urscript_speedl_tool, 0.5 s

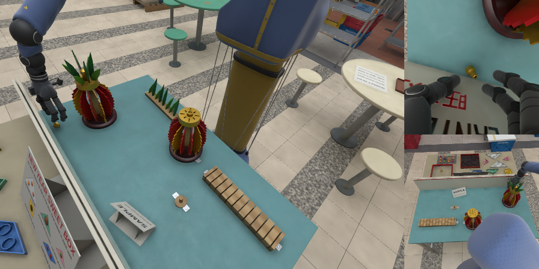R -613 732 674, -6 98 -17, 84 -4 -54, 51, tips 0 -33 176, 15 50 179, -15 31 178. Base. Camera 813, 10 76 65, 99 -13 0

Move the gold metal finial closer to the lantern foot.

speedl(in_tool([0.007, 0.001, 0.052, -0.01, 0.03, 0.16]), a=5)
rq_move(169)
set_thumb([0.000, 0.000, 0.000])
set_index([0.000, 0.000, 0.000])
set_middle([0.000, 0.000, 0.000])
set_base([0.000, 0.000, 0.000])
